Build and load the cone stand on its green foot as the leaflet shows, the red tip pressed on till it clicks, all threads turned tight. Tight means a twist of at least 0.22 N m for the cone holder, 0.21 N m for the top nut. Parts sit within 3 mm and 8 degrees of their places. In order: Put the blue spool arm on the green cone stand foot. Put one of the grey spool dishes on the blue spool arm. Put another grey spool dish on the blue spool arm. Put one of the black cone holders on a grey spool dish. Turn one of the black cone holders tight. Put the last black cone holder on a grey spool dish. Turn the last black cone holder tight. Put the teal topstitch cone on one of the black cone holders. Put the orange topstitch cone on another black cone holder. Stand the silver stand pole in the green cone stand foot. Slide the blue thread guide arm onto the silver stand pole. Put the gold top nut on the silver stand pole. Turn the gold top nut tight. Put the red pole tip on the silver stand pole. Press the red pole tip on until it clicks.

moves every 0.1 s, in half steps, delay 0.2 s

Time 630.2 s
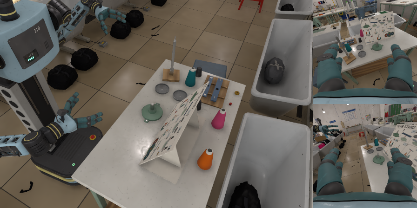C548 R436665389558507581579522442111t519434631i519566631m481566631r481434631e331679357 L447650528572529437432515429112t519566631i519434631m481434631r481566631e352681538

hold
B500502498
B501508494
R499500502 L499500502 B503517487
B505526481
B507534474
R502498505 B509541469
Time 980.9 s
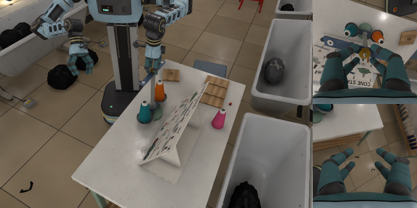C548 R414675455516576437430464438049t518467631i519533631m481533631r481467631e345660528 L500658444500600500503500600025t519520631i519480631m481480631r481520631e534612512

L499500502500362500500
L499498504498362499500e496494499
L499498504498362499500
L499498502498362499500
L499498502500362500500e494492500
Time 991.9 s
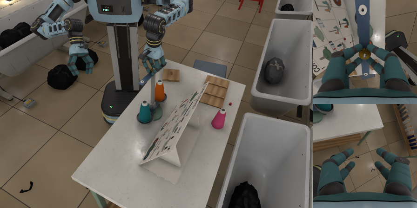C548 R414675455516576437430464438049t518467631i519533631m481533631r481467631e345660528 L501659444500600500421500561007t519511631i519488631m481487631r481512631e534611513

L499498504500550500500t500496499i500508498m500506498r500491497
L499498502500590500500
L501498503500618500500e495502496
L501500503500630500500t500499500i500505498m500504498r500489496
L502500501500632500500t500501500i500503498m500504498r500487495
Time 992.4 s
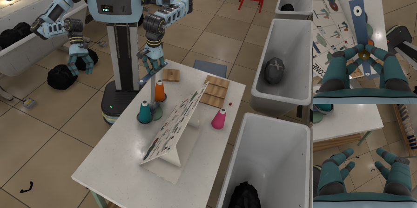C548 R413675455516576437430464438049t518467631i519533631m481533631r481467631e345660528 L500659444500600500450500587000t519507630i519491631m481488631r481518633e535611512

L504502501500634500500t500504502i500497501m500503500r500489497
L506502500500634500500m500508499r500482495
L511504500498636499500m500513497r500475493e499502497
L516504497499636497500t500501500m500515497r500470492
L527504489497636497500m500513497r500466491
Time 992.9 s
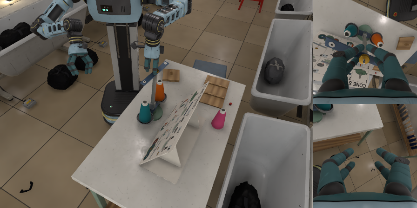C548 R412675455516576437430464438049t518467631i519533631m481533631r481467631e345660528 L497658445499600501532500595004t519510631i519490631m481480633r481533635e534613512

L535506479497638497500m500509497r500462488
L536510470497640497500m500499500r500471488
L519516483499636497500m500503499r500487494e495502496
L509518482499634497500r500487495e493502495
L500518481499634497500m500507499e492502493
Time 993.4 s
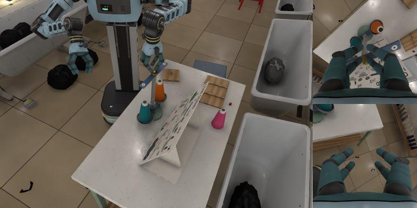C548 R414674456516576437430463438049t518467631i519533631m481533631r481467631e346660528 L500657447499600500596501529006t519511631i519489631m481485632r481512631e535613513

L494518481500634500500m500506499e495510496
L490518481500634500500r500483494e495508496
L485518484502634501500r500480493
L479518486502636501500r500479493
L484518490503622499500r500480493
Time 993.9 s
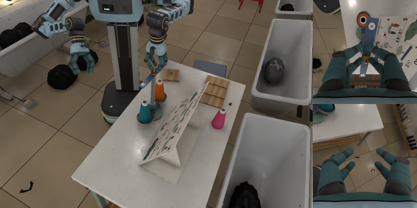C548 R415674456516576437430463438049t518467631i519533631m481533631r481467631e345660528 L503657445499600499573500432006t519511631i519489631m481487631r481514632e535613512

L491518495501582498500m500508498
L496518501501542498500m500509498
Lm500510498r500482492
Lr500481492
L497518503m500511498
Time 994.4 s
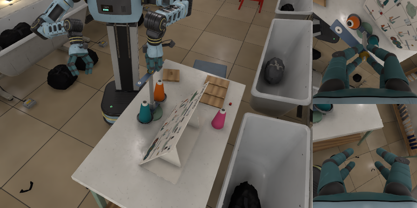C548 R414675455516576437430464438049t518467631i519533631m481533631r481467631e345660528 L501657444499600499526500404006t519511631i519489631m481486632r481512632e534614512

hold
L499518504501512496500m500511497
L499518504501528496500m500512497r500480491
L499520504501530496500r500479491
Lm500513497
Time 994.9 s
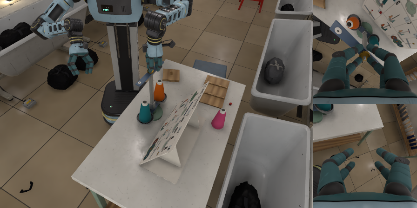C548 R414675455516576437430464438049t518467631i519533631m481533631r481467631e345660528 L501657444499600499518499402006t519511631i519489631m481487632r481513632e535614512

L499520504503510499500m500513496r500478490
hold
Lm500513496r500477489
hold
L497516503t500508500i500492500m500505497r500485491
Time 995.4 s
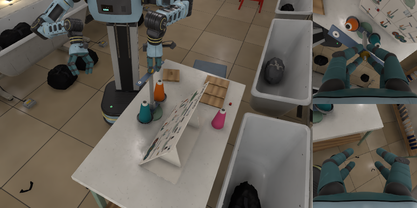C548 R414675455516576437430464438049t518467631i519533631m481533631r481467631e345660528 L501657444498600499513499401006t519511631i519489631m481487632r481514632e535614512

L499510504t500517500i500483500m500494498r500495493
L499502504m500491498r500497493
L499488504m500488499r500500495e494486500
L496476505m500487500r500503498
L498472506m500491501r500511503
L499476504r500513505
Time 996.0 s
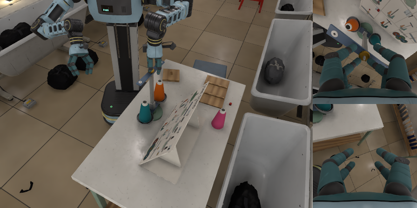C548 R414675454516576437430464438049t518467631i519533631m481533631r481467631e345660528 L501656444499600500512500401038t519527631i519473631m481479629r481513626e534613512

Lm500498502r500511505
Lm500499501r500507502
L499498502
Lr500502500
hold
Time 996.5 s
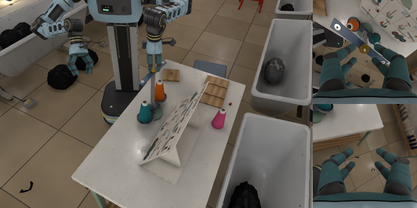C548 R414675455516576437430464438049t518467631i519533631m481533631r481467631e345660528 L500653444500600500512500401040t519528631i519472631m481472631r481527631e534612512

hold
hold
hold
hold
hold
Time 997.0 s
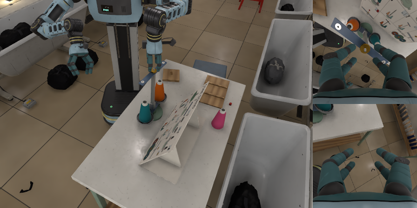C548 R414675455516576437430464438049t518467631i519533631m481533631r481467631e345660528 L500653444500600500512500401040t519528631i519472631m481472631r481528631e534612512

hold
hold
hold
L499496502500492500500
L499496502500456500500
